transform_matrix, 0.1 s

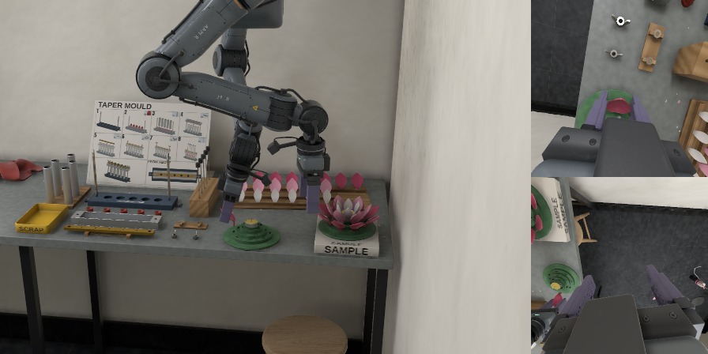R 140 -250 242, 0 0 -100, 0 -100 0, 94. L -42 65 74, -24 12 -96, 19 98 8, 41. Base. Camera -158 -1797 898, 11 93 -36, 99 -12 1
right matrix: 1.000 0.000 0.000 0.140 0.000 -1.000 0.000 -0.250 0.000 0.000 -1.000 0.242; gripper: 0.094
left matrix: -0.953 0.186 -0.238 -0.042 0.161 0.980 0.120 0.065 0.256 0.076 -0.964 0.074; gripper: 0.041
base: 0.000 0.000 0.000

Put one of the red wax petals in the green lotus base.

left matrix: -0.949 0.187 -0.255 -0.042 0.160 0.979 0.122 0.064 0.272 0.075 -0.959 0.069; gripper: 0.037
